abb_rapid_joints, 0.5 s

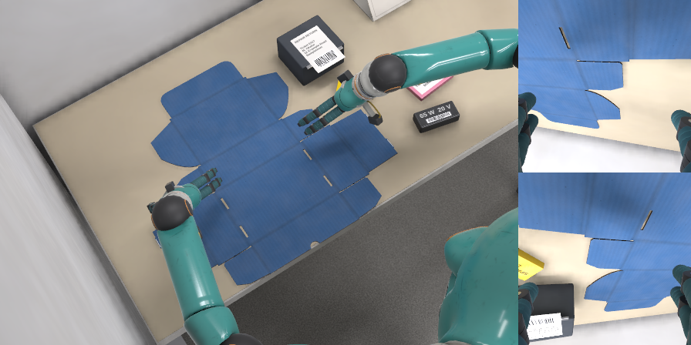R joints 67 57 -46 107 -129 76 155, 586 -187 899, 52 10 -84, 6 99 16, 126, tips 0 -75 146, 12 74 147, -12 74 147. L joints 81 49 -57 66 -93 53 92, 706 160 898, 44 -42 -80, 49 85 -18, 126, tips 0 75 145, 12 -74 147, -12 -74 147. Torso joints 450. Base. Camera 32 544 2315, 36 -32 -88, -77 -63 -9
T_ROB_R: MoveAbsJ [66.8,57.3,-46.0,107.3,-128.7,76.4,155.0], vmax, fine, tool0;
T_ROB_R: g_MoveTo 126.1;
T_ROB_R: Set_thumb [0.0,-74.9,145.6];
T_ROB_R: Set_index [11.5,73.6,146.7];
T_ROB_R: Set_middle [-11.5,73.6,146.7];
T_ROB_L: MoveAbsJ [81.3,49.1,-57.3,65.6,-93.3,53.1,91.7], vmax, fine, tool0;
T_ROB_L: g_MoveTo 126.1;
T_ROB_L: Set_thumb [0.0,75.1,145.4];
T_ROB_L: Set_index [11.5,-74.1,146.5];
T_ROB_L: Set_middle [-11.5,-74.1,146.5];
Set_torso [450.4];
Set_base [0.0,0.0,0.0];

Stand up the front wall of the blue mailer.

T_ROB_R: MoveAbsJ [62.2,52.8,-48.5,97.3,-133.4,67.5,149.9], vmax, fine, tool0;
T_ROB_R: g_MoveTo 98.1;
T_ROB_R: Set_thumb [0.0,-58.4,145.5];
T_ROB_R: Set_index [11.5,54.4,146.7];
T_ROB_R: Set_middle [-11.5,54.4,146.7];
T_ROB_L: MoveAbsJ [78.9,39.1,-57.2,49.1,-91.5,47.7,80.5], vmax, fine, tool0;
T_ROB_L: g_MoveTo 97.0;
T_ROB_L: Set_thumb [0.0,58.0,145.9];
T_ROB_L: Set_index [11.5,-54.1,147.0];
T_ROB_L: Set_middle [-11.5,-54.1,147.0];
Set_base [0.1,0.2,0.0];
